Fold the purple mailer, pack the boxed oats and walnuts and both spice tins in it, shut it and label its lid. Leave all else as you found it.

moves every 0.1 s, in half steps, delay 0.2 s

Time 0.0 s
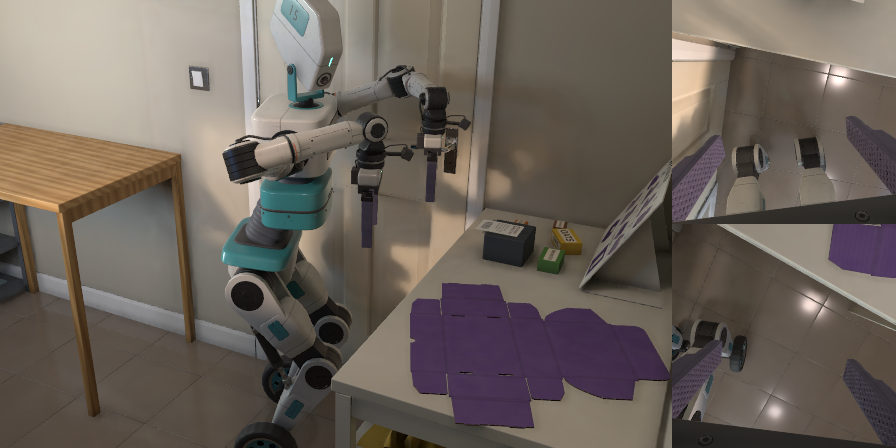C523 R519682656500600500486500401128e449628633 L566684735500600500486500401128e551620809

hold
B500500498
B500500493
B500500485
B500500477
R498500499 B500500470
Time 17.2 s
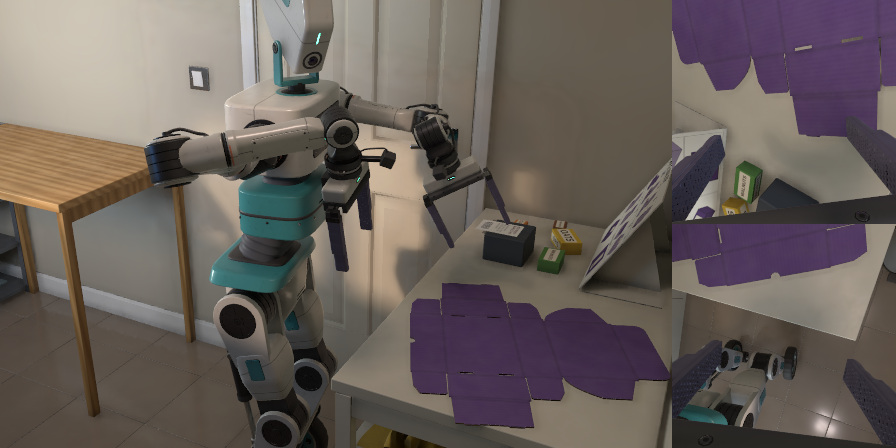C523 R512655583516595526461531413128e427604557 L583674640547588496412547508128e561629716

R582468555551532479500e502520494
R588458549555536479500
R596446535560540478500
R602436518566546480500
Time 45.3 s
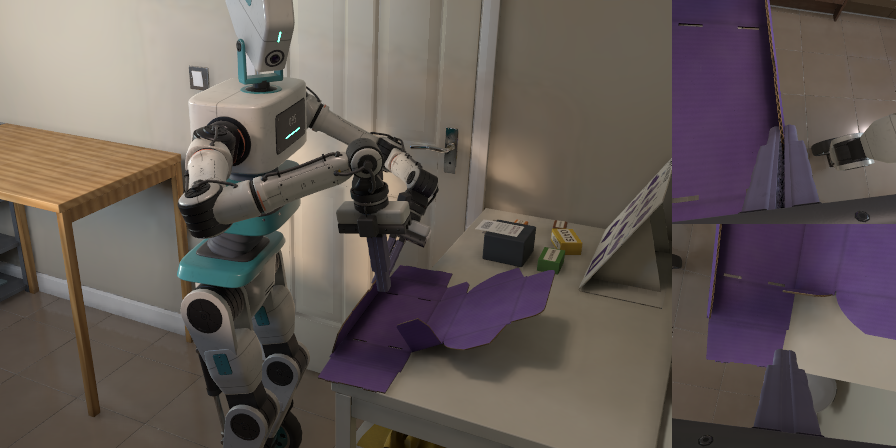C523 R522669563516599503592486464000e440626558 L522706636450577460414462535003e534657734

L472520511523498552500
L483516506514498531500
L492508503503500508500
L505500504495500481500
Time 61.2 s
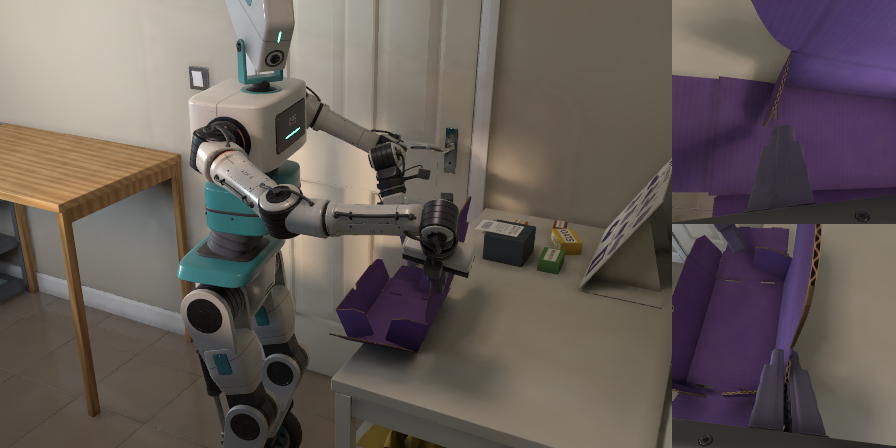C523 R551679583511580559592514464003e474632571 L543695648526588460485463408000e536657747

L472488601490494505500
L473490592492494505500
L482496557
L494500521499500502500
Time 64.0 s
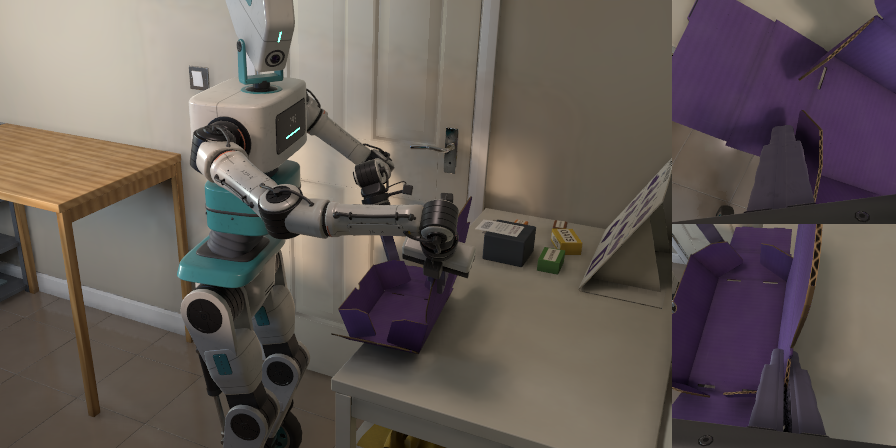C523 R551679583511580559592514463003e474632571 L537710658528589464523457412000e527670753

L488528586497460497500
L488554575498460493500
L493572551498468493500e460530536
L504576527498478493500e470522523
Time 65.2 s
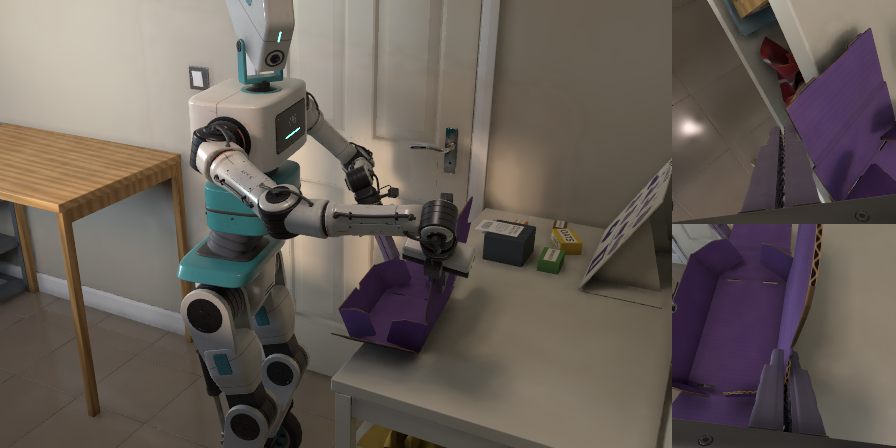C523 R551679582512580559592514462003e474632571 L539713676535580452556440443034e515674781

L477442459473496509540e496506499
L473454447482492508540e503524460
L471470437496486505536e511538412
L472482433508478501514e516542369
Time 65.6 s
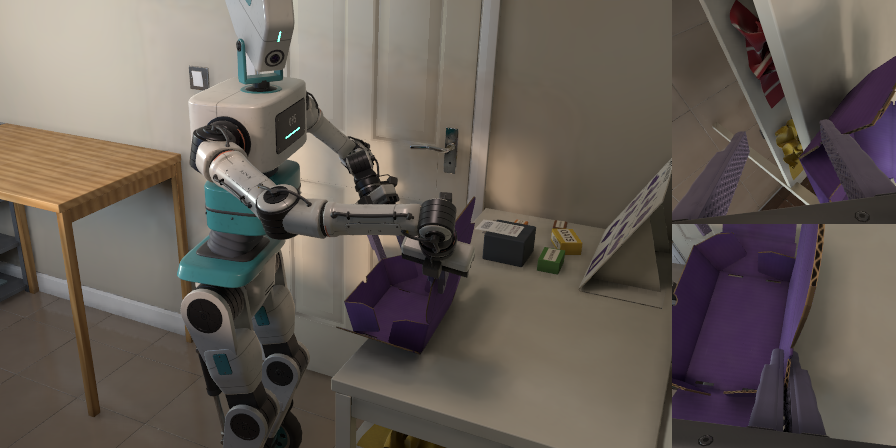C523 R551678582513580559591513462003e473632570 L535702669532573440562435455095e514674782

L480488434509462504500e502542344
L489488440505446510496e462552333
L492490443503438514500e423552328
L491492447503440514500e410534341
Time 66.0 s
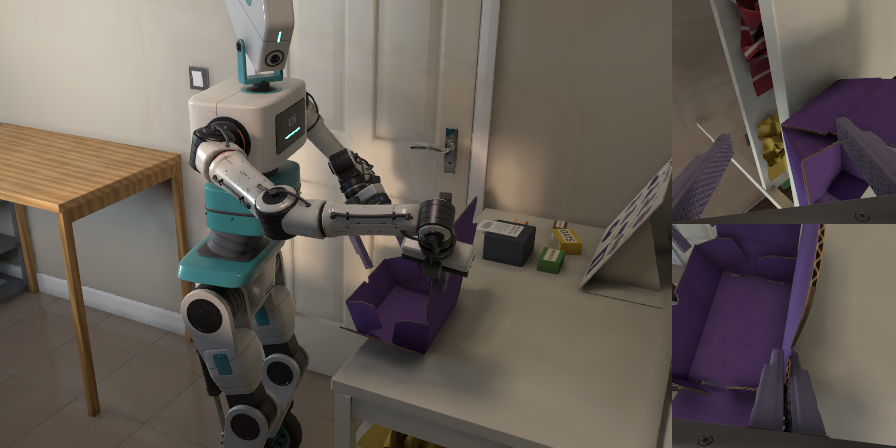C523 R552678582515580558591512461003e473632570 L530697654546577455577440476106e513684751

L493496467503462508500e440512401
L498500489
hold
hold
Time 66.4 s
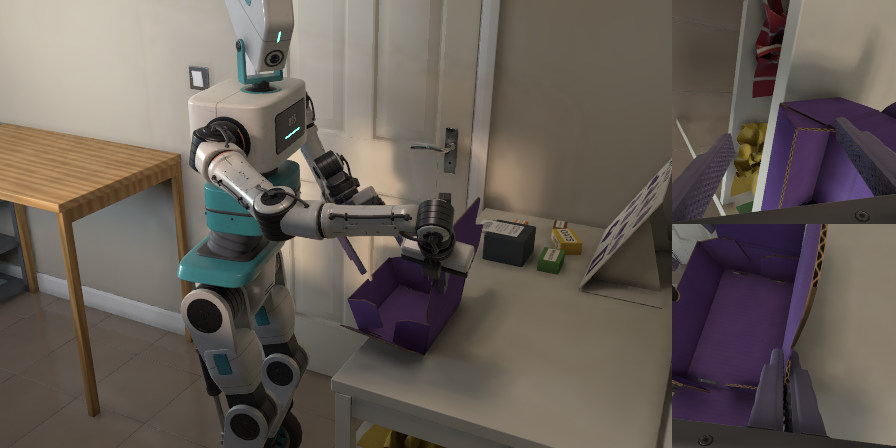C523 R552679582515580558591512460003e472633570 L529696649551579467583444494107e500689730

L489506500e481510499
L477510504e460518499
L471510508e452520501
L470510510e454518502
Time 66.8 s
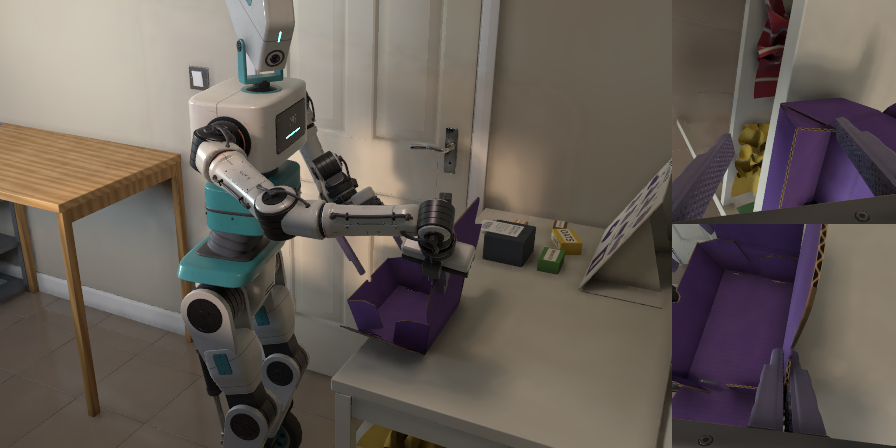C523 R552679582514580559591513461003e473632570 L526697650551579467583444494107e496691730

L471508514
L471502519e492506514
L470500527e504504519
L471500530e510502519
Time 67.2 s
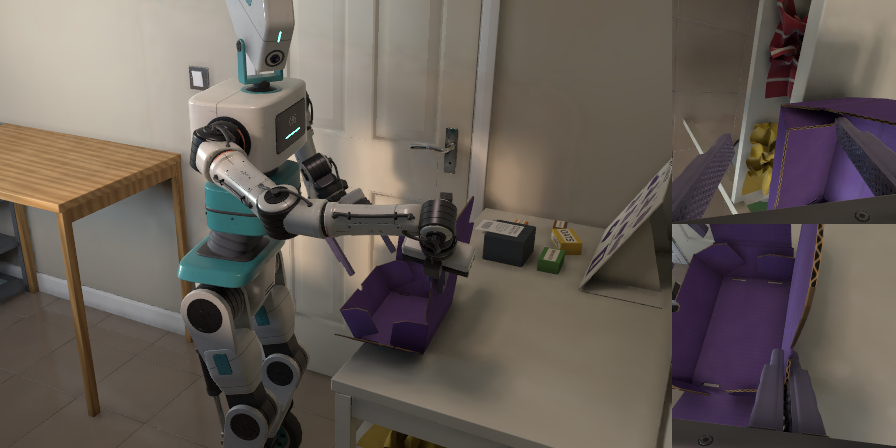C523 R551679583512580559592514463003e474632571 L519698654551579467583444494107e490694732

L482500519e508500512
hold
hold
hold
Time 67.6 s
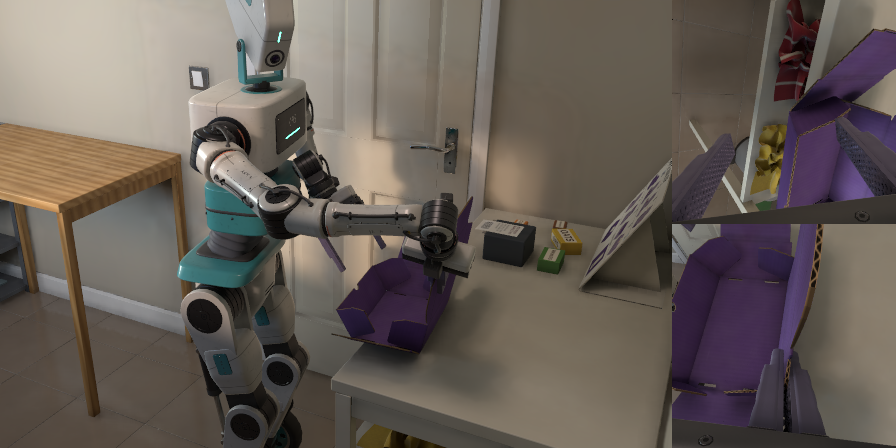C523 R551679583511580559592514463003e474632571 L516698657551580467583444494107e491694735

hold
hold
hold
L500498500
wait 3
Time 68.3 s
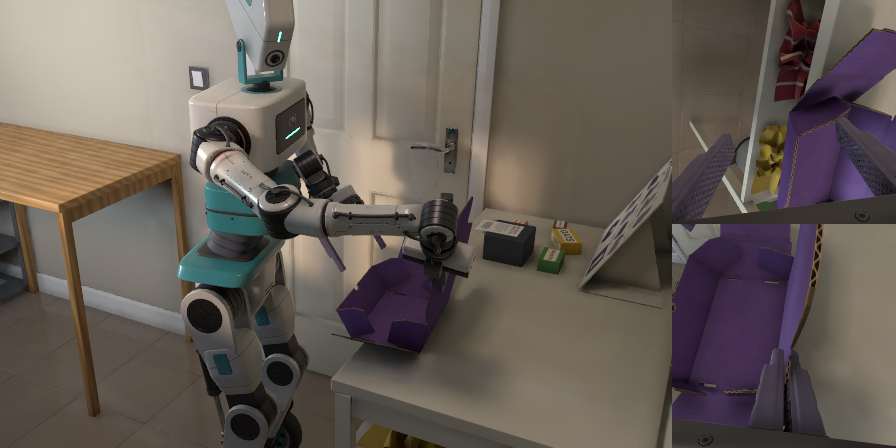C523 R551679583511580559592514463003e474632571 L516698657551580467583444494107e491694734

L512518524494518500500e494512571
L524536550488536498500e471522641
L529540563484542496500e465508673
L528538560485542494500
L527536558486542492500
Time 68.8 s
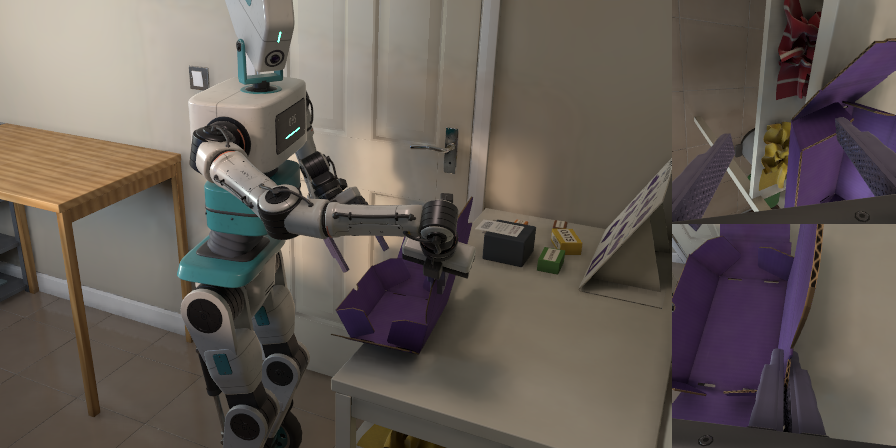C523 R551679583511580559592514463003e474632571 L519703664545577455580443483107e487696759

L527536558485542494500
L533536554486542497500
L541532544486536497500
L553516518491520496500
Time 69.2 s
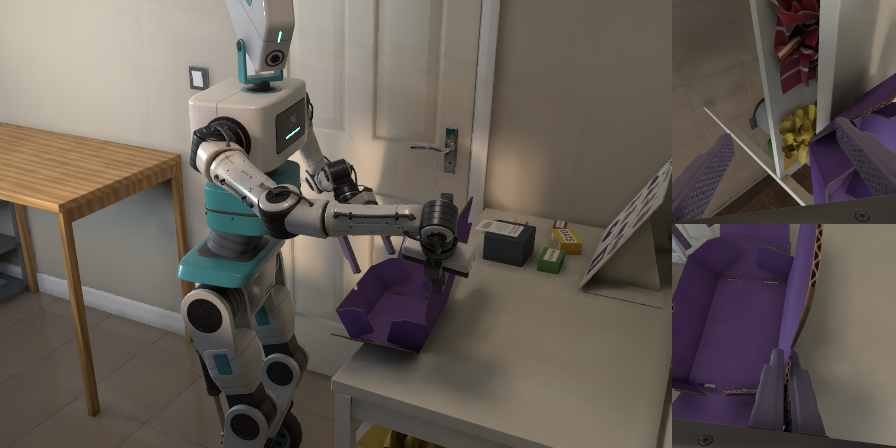C523 R551679583511580559592514463003e474632571 L526712678528569433568437462107e490681795

L557504492496508499500
L549492474
L536482469e536508467
L514470469503496499500
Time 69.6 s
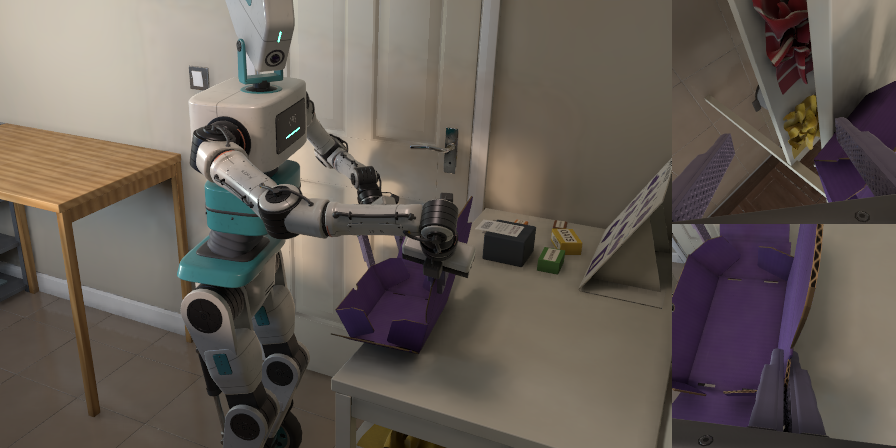C523 R551679583511580559592514463003e474632571 L537714679522566428563434459107e498675798

L494460466507494498500
L485454462510492495500
L485456462511492494500
L484462457513490494500
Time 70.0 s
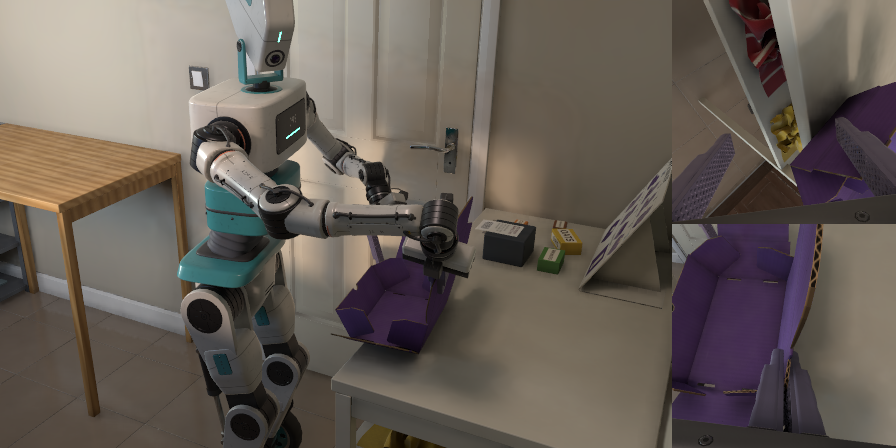C523 R551679583511580559592514463003e474632571 L539707672524568431563435458107e504679787

L486468454515486495500
L486476454512478496500
L485484456510470497503e509520388
L485490456506460502500e495518386
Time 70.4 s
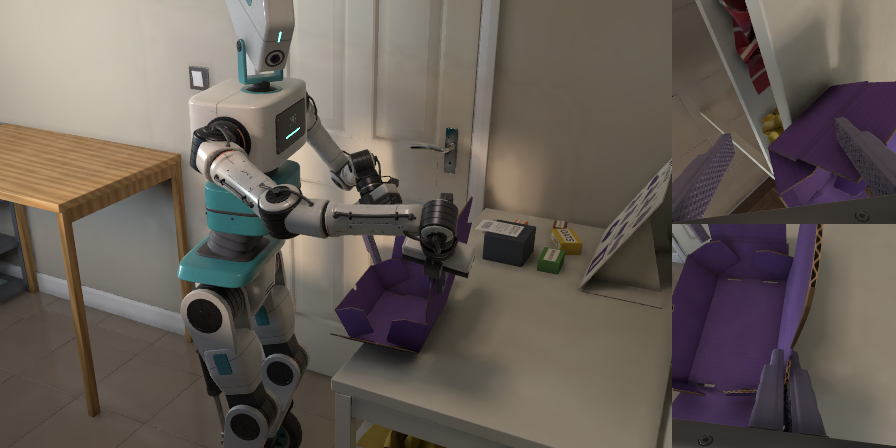C523 R551679583511580559592514463003e474632571 L535699661535574442566437459107e509685766

L484494457502452505500e474520385
L484498459500450504500e447522383
L483498461500454504500e431520390
L488498476499472504500e451510432
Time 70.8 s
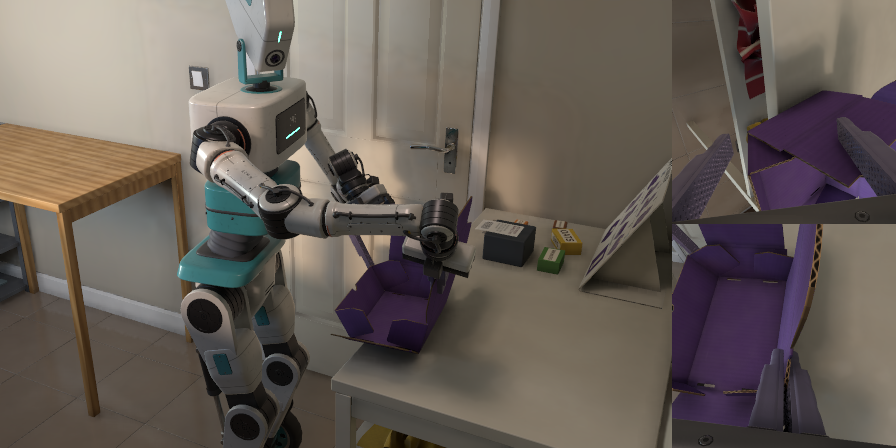C523 R551679583511580559592514463003e474632571 L532697653548576456577439479110e503690740

Le483504478
L502500501
hold
hold
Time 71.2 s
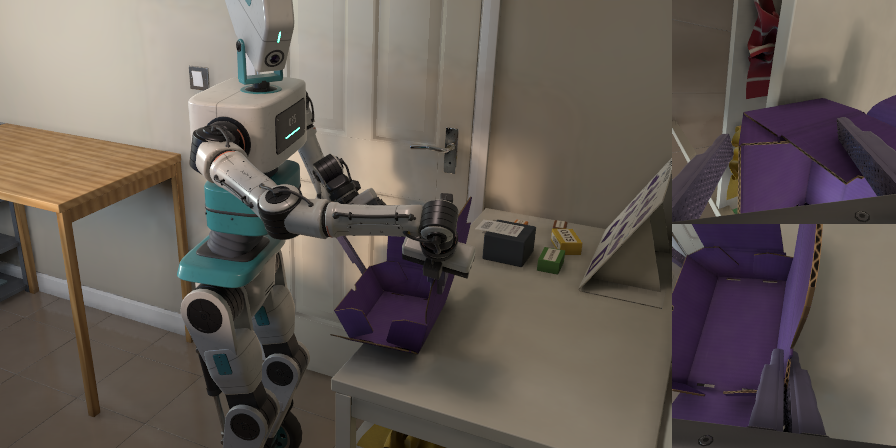C523 R551679583511580559592514463003e474632571 L530697649554577465580441493110e497691732

R497504501498500495500 L511494487505504504492e495494481
R492506503495500490500 L523490479508508507500e494488461
R481506505494502487500 L530490477512508509500e508482458
R473506509494500487500 L531492480512510509500
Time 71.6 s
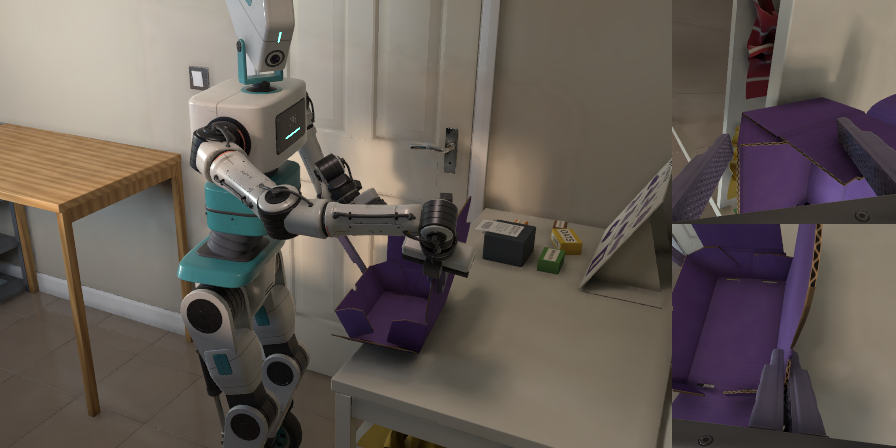C523 R551679583513580558592511463003e470633569 L532696647551579466581443490110e496690728

R475506510495498490500 L523496479512518509500
R480508507496498494500 L513502477510528506500
R487508506 L500508477512536509497
L495514474515542512500e531476486
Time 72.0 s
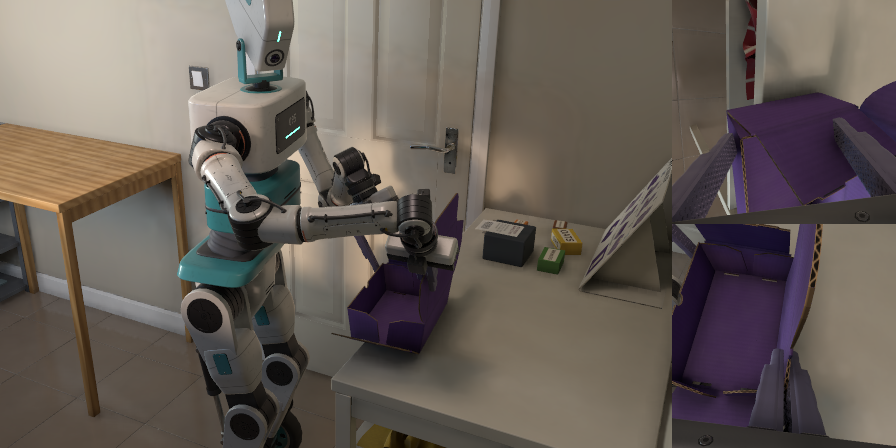C523 R546678584522581555593500462003e458635563 L537695643542585468583450476102e501685722

Re503494499 L492522471521538519500e547460478
L490526475528530522509e557442469
L490522487538528523500e562422462
L492512503543530521515e564410463
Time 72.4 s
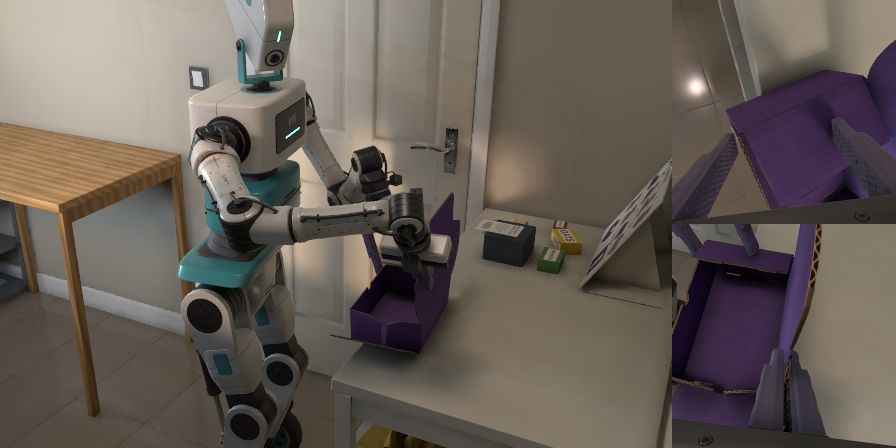C523 R545678584523581554593499462003e457634563 L536699638521594475577468445099e510676716

L505500521535546516500e567412487
L518494531525564512507e569416516
L529496526513572510500e565420527
L531500514507574509476e547432523
